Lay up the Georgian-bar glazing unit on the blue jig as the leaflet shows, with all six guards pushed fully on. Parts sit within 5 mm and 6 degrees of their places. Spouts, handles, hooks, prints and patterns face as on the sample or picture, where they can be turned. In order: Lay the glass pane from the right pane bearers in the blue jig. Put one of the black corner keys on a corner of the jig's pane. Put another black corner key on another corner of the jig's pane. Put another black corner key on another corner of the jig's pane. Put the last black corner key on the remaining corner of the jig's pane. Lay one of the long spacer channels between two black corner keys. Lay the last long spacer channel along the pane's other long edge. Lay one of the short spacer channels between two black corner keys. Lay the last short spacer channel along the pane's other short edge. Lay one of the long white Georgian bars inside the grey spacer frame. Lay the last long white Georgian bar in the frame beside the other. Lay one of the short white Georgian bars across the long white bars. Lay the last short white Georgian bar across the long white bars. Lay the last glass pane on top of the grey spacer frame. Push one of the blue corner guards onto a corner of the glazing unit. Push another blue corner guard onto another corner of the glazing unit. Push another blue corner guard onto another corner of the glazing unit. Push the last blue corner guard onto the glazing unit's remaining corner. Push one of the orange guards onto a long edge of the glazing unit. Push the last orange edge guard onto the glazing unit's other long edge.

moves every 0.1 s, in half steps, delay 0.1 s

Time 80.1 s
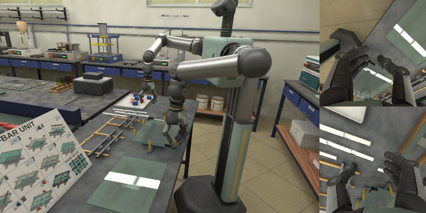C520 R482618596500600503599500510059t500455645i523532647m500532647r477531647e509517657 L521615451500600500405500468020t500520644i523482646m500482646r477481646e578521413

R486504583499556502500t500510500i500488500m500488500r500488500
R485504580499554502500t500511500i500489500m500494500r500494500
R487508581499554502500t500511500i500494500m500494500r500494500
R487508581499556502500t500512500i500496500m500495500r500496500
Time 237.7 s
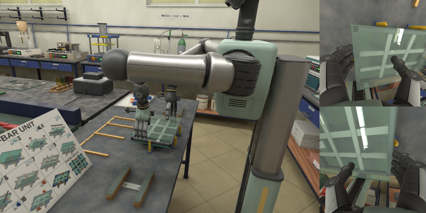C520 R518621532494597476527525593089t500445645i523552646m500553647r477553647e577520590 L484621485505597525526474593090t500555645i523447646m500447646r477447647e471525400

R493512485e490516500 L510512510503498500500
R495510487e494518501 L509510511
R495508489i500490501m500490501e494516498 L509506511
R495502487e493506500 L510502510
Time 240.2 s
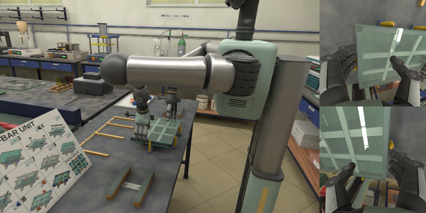C520 R519624535493597475525526593082t500448645i523549647m500548647r477549647e581524591 L484625483505596526525473593083t500551645i523451647m500451647r477452647e471527397

R486484488515500496500t500509500i500494500m500493500r500493500 L517484507486500502500t500494500i500505500m500504500r500505500
R475494477522500493500t500502500i500498500m500497500r500498500 L526492518478502507500t500499500i500501500m500501500r500501500
R468504473525502493500i500497500m500498500r500497500 L530504526473502508500t500498500i500503500m500504500r500502500
R468510473526502494500t500506500i500496500m500496500r500497500 L533512526473500508500t500494500i500504500m500504500r500504500
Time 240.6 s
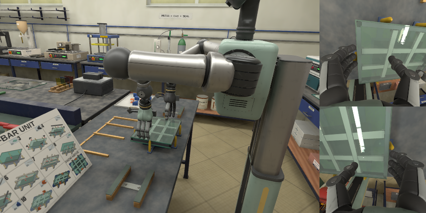C520 R515622533496599487526513596073t500454645i523547647m500546647r477547647e565520587 L488622485502599514526486595079t500548645i523453647m500451647r477454647e474522413

R479514478520500497500t500497500i500500499m500500499r500500499 L526516518481500506500t500484499i500509500m500508500r500509500
R489518485511500498500t500500499i500499500m500499500r500499500 L516518509489500505500t500501500i500501500m500501500r500500499
R499518492506500499500t500497500i500501500m500502500r500501500e470504484 L510518500494500501500t500504500i500498500r500497500
R501518496503500500500 L506516499i500496500
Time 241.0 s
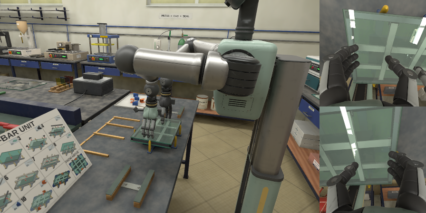C520 R511625530499600499527501596072t500454645i523546647m500544646r477545647e551520581 L492626489498600501526500597068t500542645i523458647m500456647r477458646e477523425

R501522498t500499500 L502522497t500504500i500497500r500496500
R503526500i500499500 L501528496i500497500
R502530501i500498500r500499500 L501530496t500503500
R502530501t500498500 L501532496i500497501r500496501
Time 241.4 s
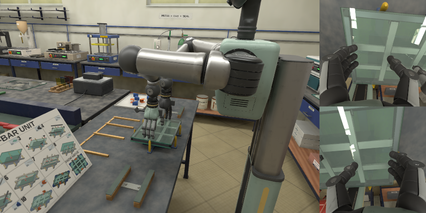C520 R511626529499600501527500596074t500454645i523547646m500545646r477547646e550520580 L492626489498600500526501596073t500545645i523456646m500454646r477456646e478523426

Lt500504500i500496501
Rt500498501i500497501r500498501
Lt500505500
Rt500498501m500501501 Lr500496502
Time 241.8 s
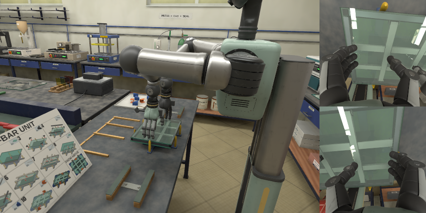C520 R511626529499600501527499596074t500454644i523547646m500545646r477547646e550520580 L492626489498600499526501596073t500545644i523455646m500454646r477456646e478524427

Rt500497501i500496501 Lt500506501i500496501
R502526501r500497501 L502528494r500495502
R502522501m500501501 L502524494m500500502
R503516500r500497501 L502518494t500505501i500496501
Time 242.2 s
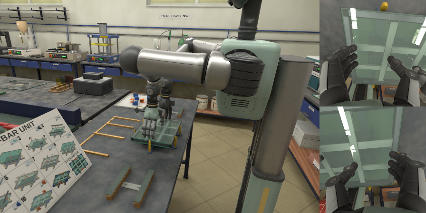C520 R511626529499600501527499596074t500453644i523547646m500545646r477546646e550520580 L492626489498600499526501596075t500546645i523455646m500454646r477455646e478524427

R503510500t500497501m500502501 L502510494m500500501
R501496498r500498501 L502498494t500503500
R502482497t500500501i500497501m500499501r500497501 L500484493t500496500i500501500m500501500r500501500
R502470497t500506500i500495500m500493500r500495500 L502470494t500484499i500508499m500506499r500509499
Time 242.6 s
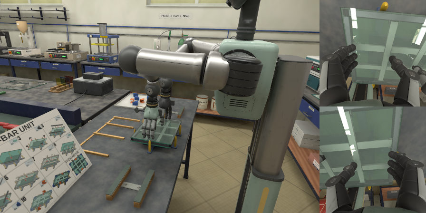C520 R510625530500600500527500596077t500451645i523544647m500546647r477544647e551520580 L492626489499600499526501596079t500551645i523452647m500454647r477452648e478523426

R505464496t500510500i500493500m500490500r500493500 L503462495t500474497i500513499m500512499r500515498
R505470496t500512499i500491499m500489499r500490499 L505470496t500502500i500499500m500499500r500499500
R501480498t500511500i500490500m500489500r500489500 L504480498t500506500i500498500m500499500r500497500
R501490498t500511500i500489500m500488500r500489500 L501490498t500506500i500500499m500501500r500499500
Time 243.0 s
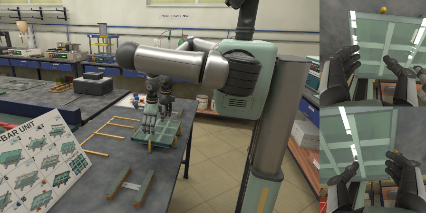C520 R511619529499600500527500596060t500459645i523537647m500537647r477537647e553517581 L492620489499600500526500596056t500535644i523460647m500461647r477462646e477519424

Rt500511500i500488500m500488500r500489500 Lt500497500i500507500m500507500r500506500
Rt500512500i500488500m500489500r500488500 L500500497t500492500i500509500m500510500r500510500
Rt500512500i500495500m500495500r500495500 Lt500489500i500511500m500511500r500511500
Rt500506500i500495500m500496500r500495500 Lt500488500i500511500m500512500r500512500
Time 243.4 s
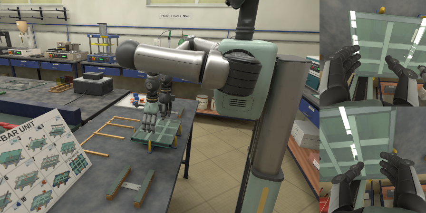C520 R511618530499600500527500596031t500473645i523522647m500522647r477522647e553516581 L492618489499600500526500596054t500537645i523464647m500466647r477465647e477519424

Rt500505500 Lt500488500i500512500m500512500r500512500
R501500496t500509497i500494499m500494499r500494499 L501500496t500488500i500512500m500506500r500511500
R499500494t500503499i500499499m500499499r500499499 L499502494t500495500i500505500m500505500r500505500
Ri500499500m500501500r500501500 Lt500495500i500505500m500504500r500504500
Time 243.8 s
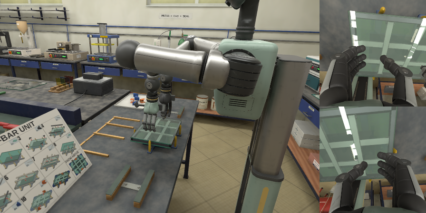C520 R511618529499600500527500596019t500481644i523518646m500517646r477518646e553516581 L492618489499600500526500596029t500524645i523478647m500477647r477479647e477519423

Rt500498501i500501500m500502500r500501500 L501500496t500492498i500504499m500506499r500505499
L502498497t500499500i500501500m500502500r500502500
Lt500497499i500502499m500502499r500502499
Lt500501500i500501500m500499500r500499500 B500498500
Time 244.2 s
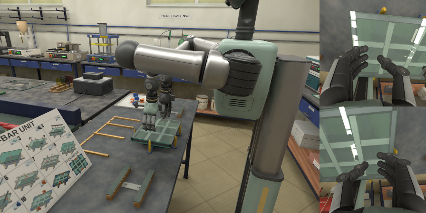C520 R511618529499600500527500596021t500480645i523518646m500519646r477518646e553516581 L492619488499600500526500596020t500520644i523481646m500482647r477482647e477519423

B501493502
Lt500501501i500500501 B503486506
B505478509
B507470511
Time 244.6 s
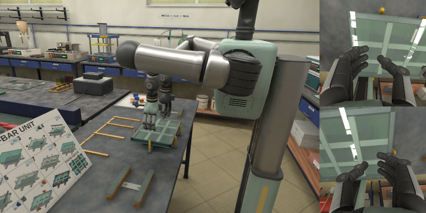C520 R510618532499600500526500597021t500480645i523518646m500519646r477518646e551516586 L492618490499600501525500597022t500520645i523481647m500481646r477482646e478519427

B509463513
B510456516
B511451519
B512447521
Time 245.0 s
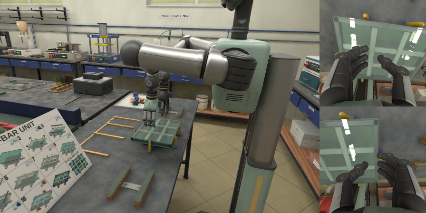C520 R507618546499600500522500598021t500480645i523518646m500519646r477518646e545516603 L491619504499600500521500598022t500521645i523481647m500481646r477482646e480519441

B513444521
B514440522
B514438524
B515436525
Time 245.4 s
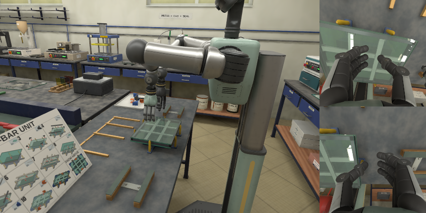C520 R502618566499600500515500599021t500480645i523518646m500519646r477518646e536516626 L489618523499600500514500599022t500521645i523481647m500481646r477482646e482519460

B515437524
B515438523
B514440522
B513442522
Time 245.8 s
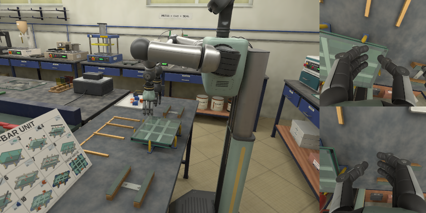C520 R496619586499600499509501600021t500480645i523518646m500519646r477518646e528516644 L485619542499600500508500600022t500521645i523481647m500481646r477482646e483519475

B512446521
B511452518
B510458516
B508464514
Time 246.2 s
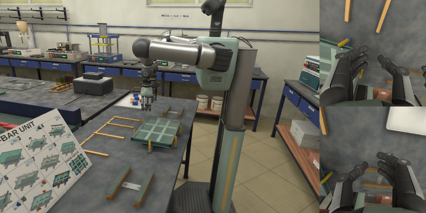C520 R488619605499600499502501600021t500480645i523518646m500519646r477518646e514516667 L480619561499600500501500600022t500521645i523481647m500481646r477482646e482519495

B506471511
B505478508
B503486505
B501494503
